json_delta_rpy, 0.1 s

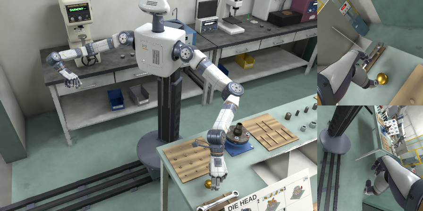R 439 -421 993, 24 9 -97, -36 93 0, 22, tips 16 21 107, 17 72 108, 7 44 74, -10 40 66, -22 39 60. L 551 612 874, 0 0 -100, -84 -54 0, 64, tips 15 -7 124, 23 -86 125, 6 -86 125, -10 -40 66, -21 -39 60. Base. Camera 1307 775 1906, -67 -41 -61, -52 85 -1

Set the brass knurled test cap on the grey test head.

{"left": {"position": {"x": -4.5, "y": -4.2, "z": 0.2}, "rotation": {"roll": -0.1, "pitch": 0.1, "yaw": -1.5}, "grip": 0.59, "thumb": {"thumb_x": 0.1, "thumb_y": -0.9, "thumb_z": -0.1}, "index": {"index_x": 0.0, "index_y": 1.1, "index_z": 0.0}}}
